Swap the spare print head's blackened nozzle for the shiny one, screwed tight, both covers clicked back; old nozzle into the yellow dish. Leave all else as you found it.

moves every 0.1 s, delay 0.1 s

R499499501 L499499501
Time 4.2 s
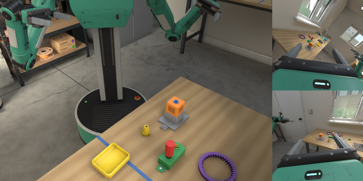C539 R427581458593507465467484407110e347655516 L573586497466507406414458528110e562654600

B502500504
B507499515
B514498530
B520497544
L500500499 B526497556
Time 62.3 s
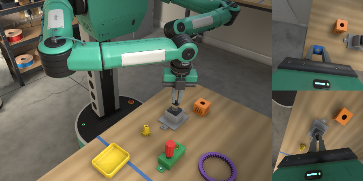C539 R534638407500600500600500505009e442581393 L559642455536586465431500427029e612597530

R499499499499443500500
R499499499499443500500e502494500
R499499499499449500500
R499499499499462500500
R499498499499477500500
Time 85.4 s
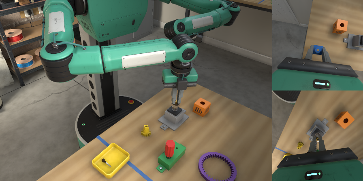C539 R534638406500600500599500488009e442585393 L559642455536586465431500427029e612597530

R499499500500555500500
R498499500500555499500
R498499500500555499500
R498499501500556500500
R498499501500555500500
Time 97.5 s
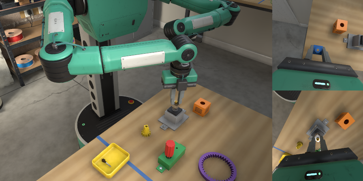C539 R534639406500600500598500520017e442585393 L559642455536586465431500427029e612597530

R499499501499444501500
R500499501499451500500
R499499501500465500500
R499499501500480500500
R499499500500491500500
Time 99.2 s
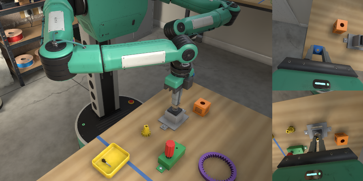C539 R534639406500600500579500561009e442584393 L559642455536586465431500427029e612597530

R499499501500558499500
R499499501501558500500
R499499501501557500500
R499499501500558499500
R499499501500558499500
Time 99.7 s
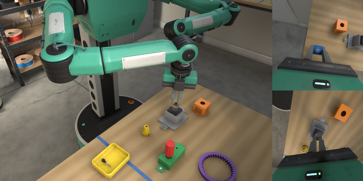C539 R534639406500600500593500463009e442586393 L559642455536586465431500427029e612597530

R499499501500557500500
R498499501500557500500
R498499501500558499500
R498499501501558499500
R498499501501557500500
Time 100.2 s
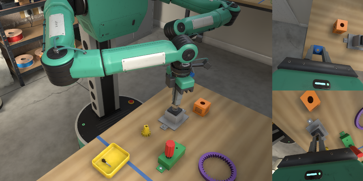C539 R535639406500600500515500401009e442589394 L559642455536586465431500427029e612597530

R498499501500557500500
R498499501500557500500
R498499501501557500500
R498499501501558500500
R498499501500558500500
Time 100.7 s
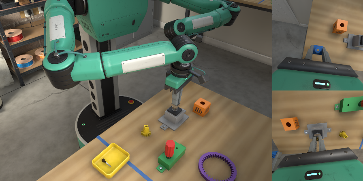C539 R534639406500600500423500437009e442593395 L559642455536586465431500427029e612597530

R498499502500558500500
R499500502500558500500
R499500502501557500500
R499500502501558499500
R499500501500550500500
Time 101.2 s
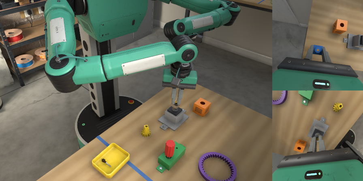C539 R534639406500600500403500525009e443596396 L559642455536586465431500427029e612597530

R499500501500536500500
R499500501500522500500
hold
hold
R499499501501500500500
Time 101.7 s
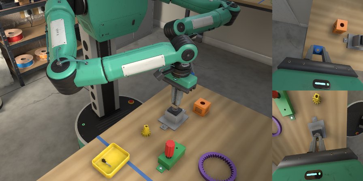C539 R534639406500600500433500574009e443599396 L559642455536586465431500427029e612597530

hold
R499499501500500500500
R499499501500500500533
hold
hold
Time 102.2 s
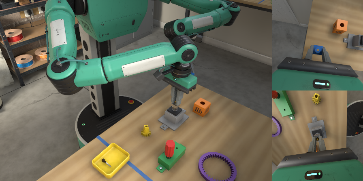C539 R534639406500600500433500574032e443599396 L559642455536586465431500427029e612597530

hold
R499493501500499500500
R499482500500498500500
R497476493499487499500
R494478481499468500500
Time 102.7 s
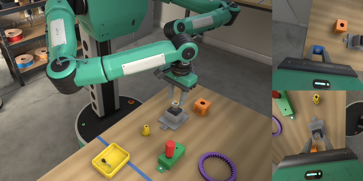C539 R534634406500600500431500572042e443596396 L559642455536586465431500427029e612597530

R491486472500454500500
R491493468500449500500
R491498468500448500500
R491498469499447500500
R491499469499447500500
